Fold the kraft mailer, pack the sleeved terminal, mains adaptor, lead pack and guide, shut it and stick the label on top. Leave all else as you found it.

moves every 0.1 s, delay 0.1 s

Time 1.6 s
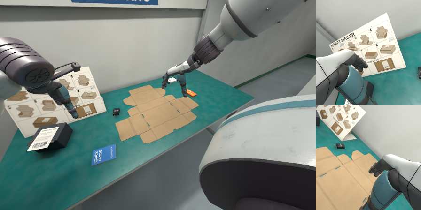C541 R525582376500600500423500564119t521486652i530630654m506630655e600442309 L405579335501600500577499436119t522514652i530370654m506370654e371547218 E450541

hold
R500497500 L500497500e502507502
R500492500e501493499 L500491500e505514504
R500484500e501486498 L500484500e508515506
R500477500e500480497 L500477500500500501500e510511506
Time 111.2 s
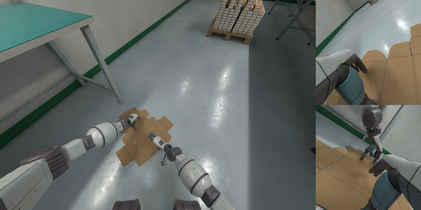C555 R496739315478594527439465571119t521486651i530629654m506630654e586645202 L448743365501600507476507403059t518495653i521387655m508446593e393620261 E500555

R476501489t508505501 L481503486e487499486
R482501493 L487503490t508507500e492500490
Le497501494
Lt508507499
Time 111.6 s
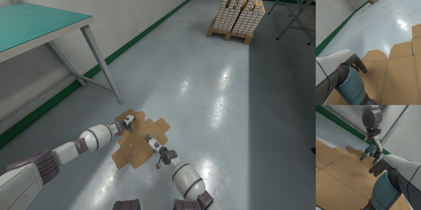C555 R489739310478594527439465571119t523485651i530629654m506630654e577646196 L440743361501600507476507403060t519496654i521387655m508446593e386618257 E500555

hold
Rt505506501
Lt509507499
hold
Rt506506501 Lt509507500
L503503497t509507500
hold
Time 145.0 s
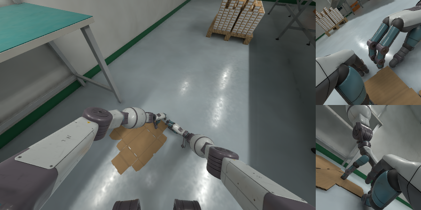C555 R528741355441561553454421541031t522534653i530584655m506584655e573633265 L512744368504600504424506435106t524515651i527389658m504388659e435606300 E500555

R490499507 Lm500502501
R490498506t498497501
R493498503 Lt498497501m499502500
R495495500501500502500
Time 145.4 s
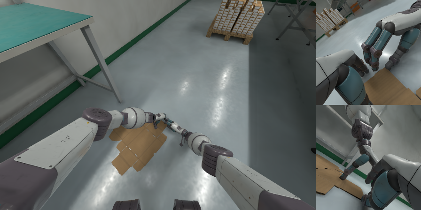C555 R525740358442562552454422541033t521531653i530584655m506584655e570633267 L512744368505600504424506435107t521516650i527389658m504389660e435606299 E500555

R495490498t500499500 Lt498497501m499502499
R496487496502500503500
R498487496t502505499 Lm500500499
R499493497t502505499 L498511499502501497500t498496501m500499500
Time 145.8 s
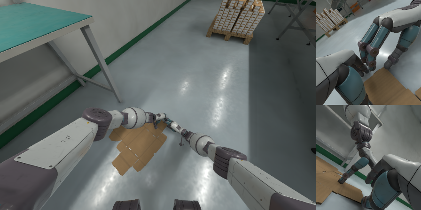C555 R524736358441561553455420540037t520527654i530584655m506584655e583632263 L512744368505600504424506436108t519517650i527389658m504389659e435606299 E500555

R500498499501499501500 Lm501500501
Lm501500502
Lm501501502
R502502500e500498503
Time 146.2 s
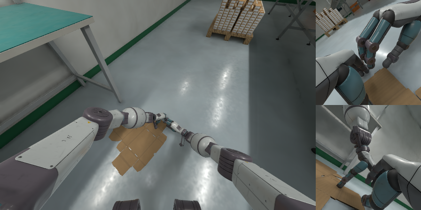C555 R523734357440559554456419539033t521531653i530584655m506584655e586632262 L512744368505600504424506436107t520517650i527389658m504389659e435606300 E500555

R510505498499500500500e502498502 Lm500500501
R518509496498501499500e501500501 Lm499499500
R517514498498500498500e486502503 Lm499498500
R511516502499500498500e459505510 Lm499497499
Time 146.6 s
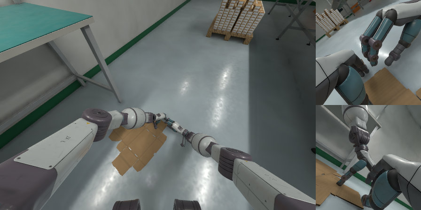C555 R527736356440560553456420540033t521532653i530584655m506584655e587631263 L512744368505600505424507436108t520517650i527389658m504390660e435606299 E500555

R504513504e452505511 Lm499496499
Re468502507 Lm499495499
R499504502 Lt497496501m500495499
R499502501e496500501 L499511499m500496500
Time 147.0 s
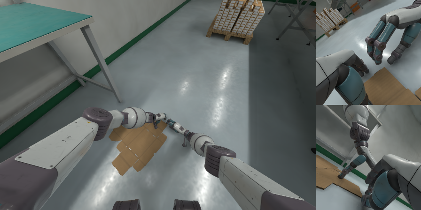C555 R530740356441561553454421541033t521532653i530584655m506584655e572633266 L512744368505600504424506436108t519517650i527389658m504388659e435606300 E500555

Lm501498501
Lm501501502
Lm501504503
Lm501505502
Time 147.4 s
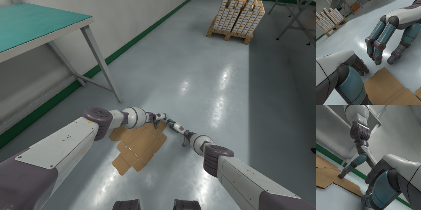C555 R530740357441561553454421541033t521532653i530584655m506584655e571633266 L512744368505600504424506435108t519517650i527389658m504387659e435606299 E500555

Re506500499 Lm501505502
Re520500497 L498511498t497495501m501505500
Re533501495 Lm501504499e497512493
Re538503494 Lm501501498e494512496
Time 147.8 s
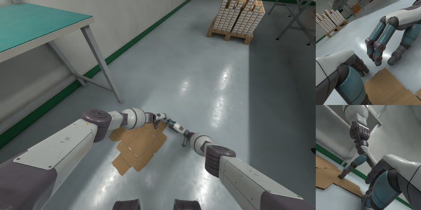C555 R530740357441561553454421541033t521532653i530584655m506584655e574633266 L512744368506600505424508435109t519519650i527389658m504389661e434607298 E500555

R500502499e537504494 Lm501499498e490514496
Re534505494 L498510498m500500498e487516495
Re531506494 Le485518494
R500501499e527506495 Lm500501500e484520492
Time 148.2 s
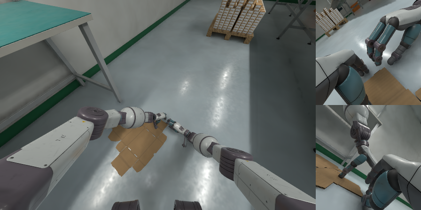C555 R530736356442561553454421541033t521532653i530584655m506584655e589630262 L512741367504600504424506435109t518517650i527389658m504388658e431604300 E500555

Re523506496 Lm499502502e483521491
Re520506497 Lm499505503e484522489
R500502499e516505498 Lm499507503e486521489
R500502499499500500500e512504499 Le490519490
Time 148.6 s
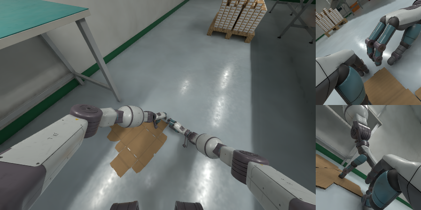C555 R530731354442561553454421541032t521532653i530584655m506584655e600628258 L512735365505600504424506436108t519517650i527389658m504389659e425601300 E500555

R500502500e508503499 L498511499m500505501e494516492
Re504503499 Lm500503500e497513493
Lm501501498
Lm501498498
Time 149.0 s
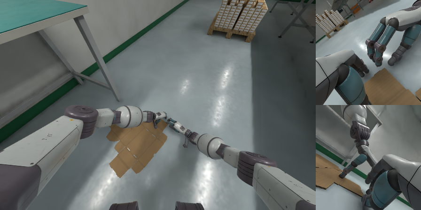C555 R530728353442562553454421541032t521532653i530584655m506584655e604627257 L512732364506600505424508436108t518518650i527389658m504390661e422601300 E500555

Rt500499501 Lm501496497
Lm501496498
hold
Lm500501501
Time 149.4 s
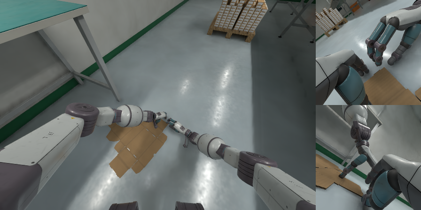C555 R530728353442562553454421541032t521532653i530584655m506584655e604627257 L512733364504600504424506436109t518517650i527389658m505387658e423599301 E500555

R498503501 L498510499t497496501m499502502
R496505503 L499511499m499503502
R491505507t500498500 Lm498504503
R487504510t500497500 Lm498505503
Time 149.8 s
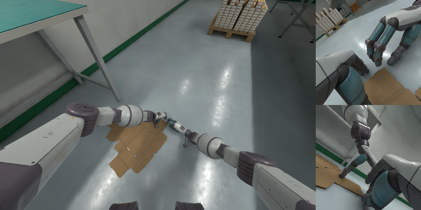C555 R529729354442562553454421541030t522534653i530584655m506584655e603627258 L512733364505600504424506436109t518517650i527389658m504387659e423599301 E500555

R485503512t499495500 L497512498m498505502
R486503511 Lm499504501
R489503508t499495501 Lm499503499
Lm500501498
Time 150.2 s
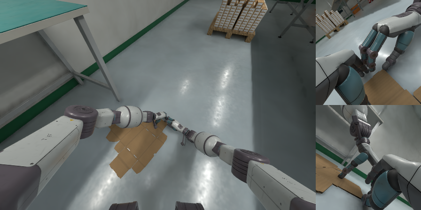C555 R525729358442562552454422541031t521533653i530584655m506584654e599627260 L512733365506600505423508436109t515519649i527389658m504389661e422601300 E500555

Li501500500m499498498
Rt500496501 Lm500498498
Rm500503501
R494498504 Lm500500499
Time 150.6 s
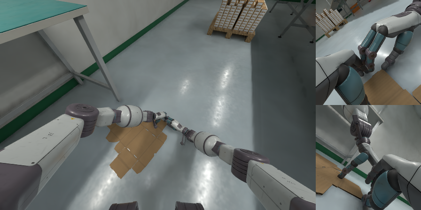C555 R525729358442563552453422542031t521532653i530584655m506582654e599627260 L512733365505600504424506436109t515518649i527389658m504388659e423599301 E500555

R494491503 Lm500502501
R495486503t501497501m499504501 Lm500504502
R497485502t502501500m499506501 Lm500507503
R497489502t502504500m499508501 Lt499495501m499507503
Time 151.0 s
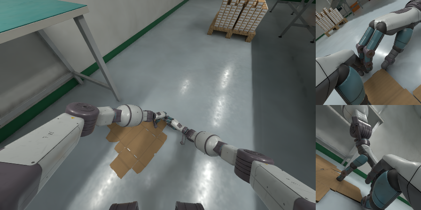C555 R524725358442563552453422542036t520526654i530584655m506580654e602626259 L512733365505600504424506436109t516518650i527389657m504387659e423599301 E500555

Rt501505500m499510502 Lm499507502
Rt500504500 Lm498506501
Rm500512503 Lm498505499
Rt500501499m500513503 Lt498495501i503494498m499493497
